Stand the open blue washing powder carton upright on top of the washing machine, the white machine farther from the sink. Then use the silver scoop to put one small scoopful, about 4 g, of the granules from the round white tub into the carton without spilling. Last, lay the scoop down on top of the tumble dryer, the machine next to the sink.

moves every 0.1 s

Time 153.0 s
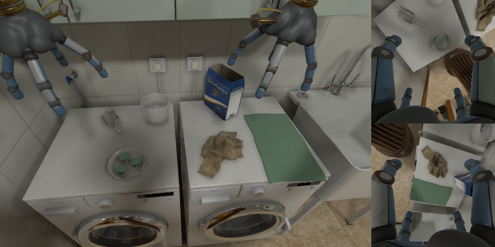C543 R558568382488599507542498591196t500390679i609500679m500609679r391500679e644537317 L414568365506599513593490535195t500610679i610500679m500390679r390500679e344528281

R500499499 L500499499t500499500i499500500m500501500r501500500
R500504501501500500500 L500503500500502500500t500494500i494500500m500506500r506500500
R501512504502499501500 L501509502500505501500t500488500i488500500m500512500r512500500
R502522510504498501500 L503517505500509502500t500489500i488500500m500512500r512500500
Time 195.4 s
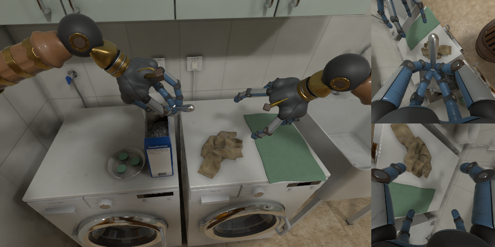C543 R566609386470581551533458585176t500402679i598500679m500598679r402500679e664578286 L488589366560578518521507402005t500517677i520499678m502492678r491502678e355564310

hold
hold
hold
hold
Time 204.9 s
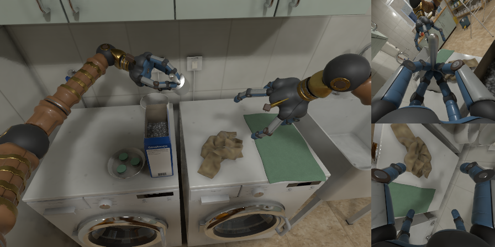C543 R566609386471581551533458585176t500402679i598500679m500598679r402500679e664578285 L489596411592526471470499405005t500517677i519500678m502492678r491502678e392595333

L522532520509496518500
L522534520509496518500
L522535520509496518500
L522536519509496518500
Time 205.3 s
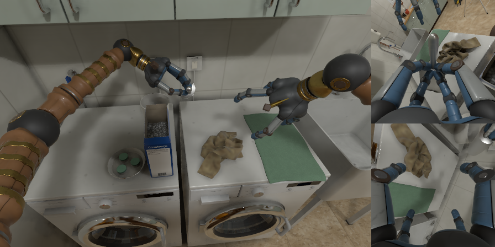C543 R566609386471581551533458585176t500402679i598500679m500598679r402500679e664578285 L499612421583552479474503404005t500517677i519500678m502492678r491502678e401587339

L521535520509496518500
L522535520509496518500
L522536520509496518500
L522536519509496518500
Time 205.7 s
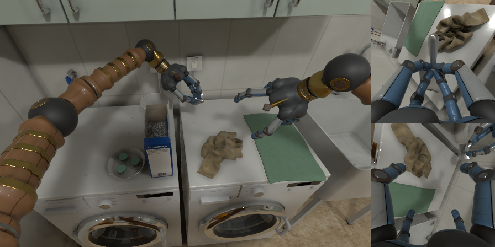C543 R566609386471581551533458585176t500402679i598500679m500598679r402500679e664578285 L509629431567573490477508403005t500517677i519500678m502492678r491502678e415582344

L521535519509496518500
L519534517509496518500
L516532514509496518500
L512530511510496518500
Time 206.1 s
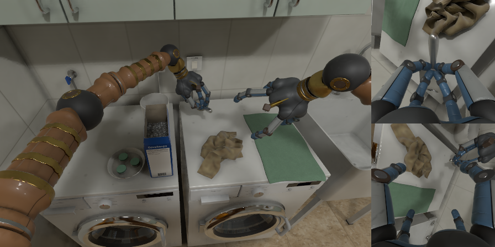C543 R566609386471581551533458585176t500402679i598500679m500598679r402500679e664578285 L517645440546589502478513403005t500517677i519500678m502492678r491502678e432578347

L508527509510496518500
L505524506509496517500
L504522504508497515500
L501523502506498511500
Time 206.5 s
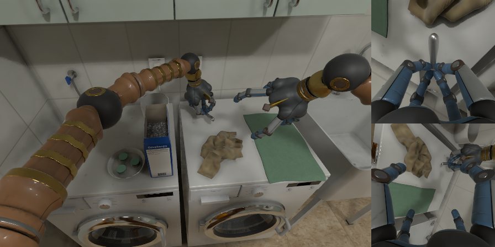C543 R565608386471581551533458585176t500402679i598500679m500598679r402500679e664578286 L519657444523596514479519404005t500517677i519500678m502493678r491502678e444577347

L499522500503499506500
L498518499
L498513499
L498508498
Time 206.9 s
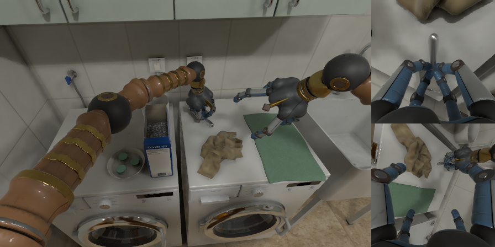C543 R565609386471581551533458585176t500402679i598500679m500598679r402500679e664578286 L519665444517597517478520404005t500517677i520500678m502493678r491502678e449580346

L499506498
hold
hold
hold
hold
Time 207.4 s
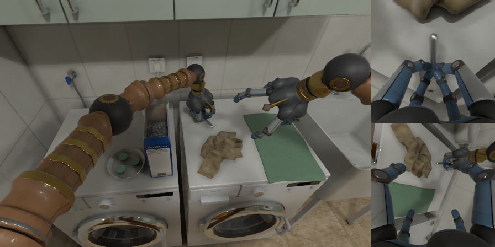C543 R565609386470581551533458585176t500402679i598500679m500598679r402500679e664578286 L519667445517597517478521405005t500517677i520500678m502493678r491502678e449581346

hold
hold
L498498497
hold
hold
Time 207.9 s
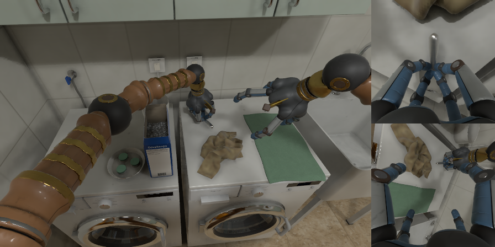C543 R565609386470581551533458585176t500402679i598500679m500598679r402500679e664578286 L519667444517597517478521405006t500518677i520500678m502492678r491502678e449581346

hold
Lt500496498i490501495m499510494r510499494
Lt500501500i499500500m500501500r501500500
Li501500500m500499500r499500500
Lt500502500i502500500m500498500r499500500
Lt500502500i503499500m500498499r498500499
Lt500503500i503499500m500498499r498500499
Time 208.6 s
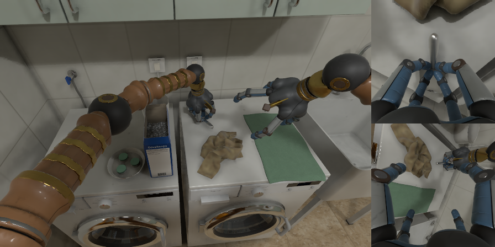C543 R565608386470581551533458585176t500402679i598500679m500598679r402500679e664578286 L519667444517597517478521405011t500520678i522500678m502490679r488502678e449581346

Lt500510500i509499500m499488499r486499499
Lt500514500i513500500m499480500r481498500
Lt500510501i510500501m499481501r483498501
Lt500503501i505500501
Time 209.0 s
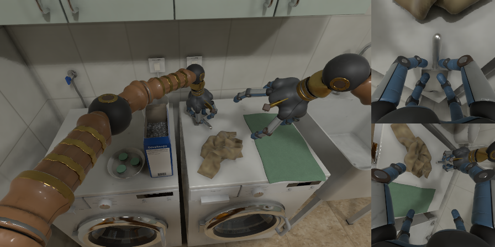C543 R565609386470581551533458585176t500402679i598500679m500598679r402500679e664578286 L519667444517597517478521405041t500533678i533500678m501472678r471500678e449581346

Li499500501m499494501
hold
L499494498t500502500i501500500m499497500r497500500
L499486498t500502500i501500500
